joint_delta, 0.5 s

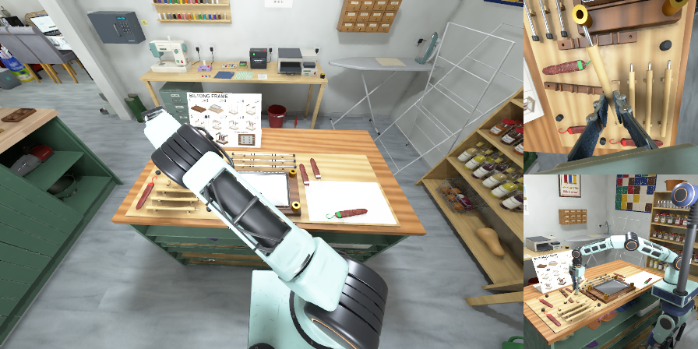R joints -58 63 -25 52 19 64 119, 518 486 125, 12 -1 -99, -98 -17 -12, 14. Torso joints 444. Base. Camera -3 138 716, 65 2 -76, 3 -100 0

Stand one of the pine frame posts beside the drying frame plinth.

R386474376587274561410486
